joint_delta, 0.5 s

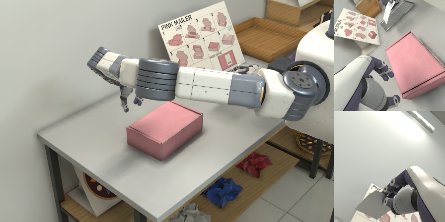R joints 5 42 -61 129 90 70 -83, 443 -135 170, 97 -1 -25, 25 0 97, 0, tips 15 39 124, 25 50 126, 6 51 125, -10 43 56, -22 42 51. L joints 108 45 -124 74 -33 62 98, 595 248 173, 2 0 -100, -2 100 0, 40, tips 15 -19 124, 23 -74 125, 6 -74 125, -10 -40 67, -21 -39 60. Torso joints 669. Base. Camera -285 1171 967, 52 -66 -54, -78 -62 0

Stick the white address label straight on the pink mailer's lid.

R571271460367498473394500t501508498i498495498m500497499r500500500l500500500 L499500500500500499499501t500500500i500500500m501500500r500500500l500500500 T501 B500500500
